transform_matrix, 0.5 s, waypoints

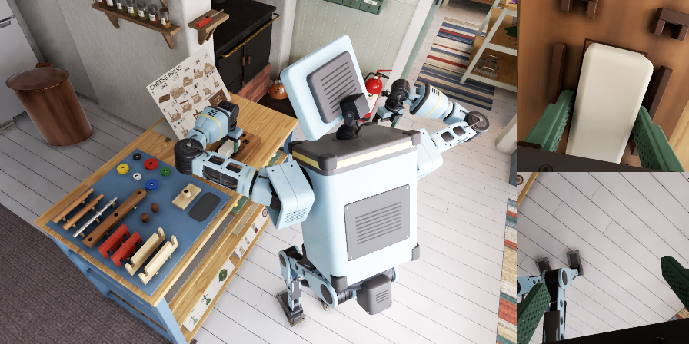R 326 -380 939, 1 -1 -100, 1 -100 1, 110. L 529 281 852, 0 0 -100, -79 -61 0, 57. Base. Camera -462 587 1892, 59 -27 -76, -37 -93 4
right matrix: 1.000 0.009 0.008 0.326 0.009 -1.000 -0.006 -0.380 0.008 0.006 -1.000 0.939; gripper: 0.110
left matrix: 0.614 -0.789 -0.002 0.529 -0.789 -0.614 0.000 0.281 -0.001 0.002 -1.000 0.852; gripper: 0.057
base: 0.000 0.000 0.000

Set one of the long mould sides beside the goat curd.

left matrix: 0.614 -0.789 -0.002 0.529 -0.789 -0.614 0.000 0.281 -0.001 0.002 -1.000 0.878; gripper: 0.062
